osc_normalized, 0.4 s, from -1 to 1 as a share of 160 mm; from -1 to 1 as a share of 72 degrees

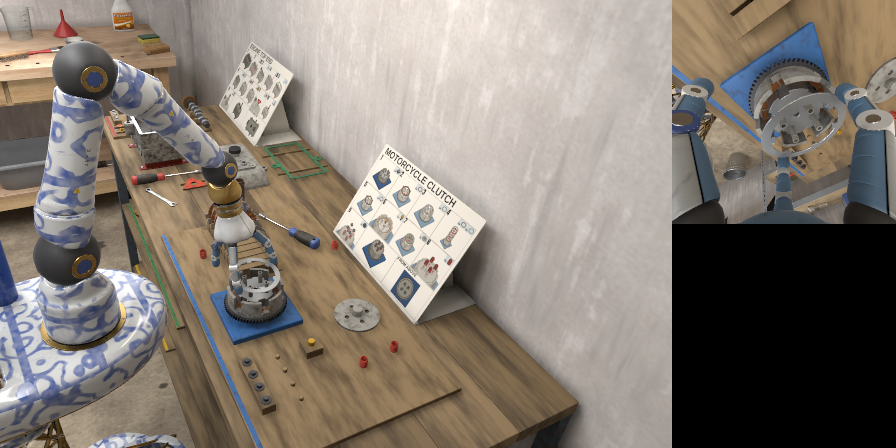R 403 -29 120, 10 -21 -97, 38 -89 23, 136, tips 0 -88 143, 63 35 149, -60 34 149. Base. Camera -36 -923 919, 51 66 -56, 82 -57 7

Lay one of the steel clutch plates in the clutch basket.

[-0.009, -0.002, -0.097, -0.007, 0.003, 0.001, -0.71, 0.000, 0.000, 0.000, 0.000, 0.000, 0.000, 0.000, 0.000, 0.000, 0.000, 0.000, 0.000]
